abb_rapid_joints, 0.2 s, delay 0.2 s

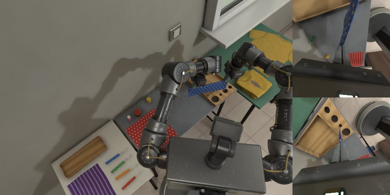R joints 111 12 -118 68 -65 39 43, 621 -117 974, -8 24 -97, -95 -32 0, 2. L joints 119 -10 -130 73 -73 41 -89, 558 74 973, -8 24 -97, -95 -32 0, 2. Torso joints 674. Base. Camera -160 128 2083, 48 18 -86, 14 -98 -12
T_ROB_R: MoveAbsJ [111.0,11.8,-118.1,68.4,-64.8,38.8,42.6], vmax, fine, tool0;
T_ROB_R: g_MoveTo 1.8;
T_ROB_L: MoveAbsJ [118.6,-9.9,-130.0,72.6,-72.9,41.4,-88.7], vmax, fine, tool0;
T_ROB_L: g_MoveTo 1.8;
Set_torso [673.6];
Set_base [0.0,0.0,0.0];

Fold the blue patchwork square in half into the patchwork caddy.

T_ROB_R: MoveAbsJ [111.0,11.9,-118.0,68.5,-64.7,38.8,42.6], vmax, fine, tool0;
T_ROB_R: g_MoveTo 3.0;
T_ROB_L: MoveAbsJ [118.6,-10.1,-130.0,72.5,-72.9,41.5,-88.7], vmax, fine, tool0;
T_ROB_L: g_MoveTo 2.8;
Set_base [0.0,0.0,-0.8];
